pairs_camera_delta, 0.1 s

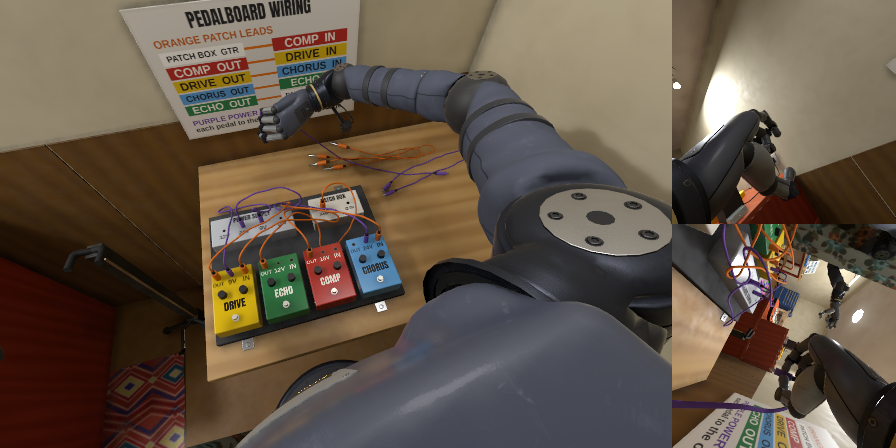R -178 -226 692, -91 -2 42, -26 81 -53, 0, tips 17 36 106, 19 56 108, 7 45 62, -10 44 55, -22 43 50. L -507 38 333, -51 -33 80, 30 80 52, 33, tips 15 -13 110, 15 -80 110, 7 -43 74, -10 -40 66, -21 -39 60. Base. Head -36 58. Camera 671, 0 -53 -85

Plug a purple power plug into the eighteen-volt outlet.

R: position x=+13 y=-20 z=-27 rotation rx=+0.5 ry=-0.8 rz=-1.3 grip=+1 thumb thumb_x=+1 thumb_y=+10 thumb_z=-5 index index_x=+2 index_y=-10 index_z=-6 middle middle_x=+0 middle_y=+0 middle_z=+0 ring ring_x=+0 ring_y=+0 ring_z=+0 little little_x=+0 little_y=+0 little_z=+0 | L: position x=+1 y=+0 z=+0 grip=+1 thumb thumb_x=+0 thumb_y=+0 thumb_z=+0 index index_x=-1 index_y=-1 index_z=+0 middle middle_x=+0 middle_y=+0 middle_z=+0 ring ring_x=+0 ring_y=+0 ring_z=-1 little little_x=+0 little_y=+0 little_z=+0 | base forward=+0 left=+0 turn_left=+0.0 | head pan=+0.1 tilt=-0.1
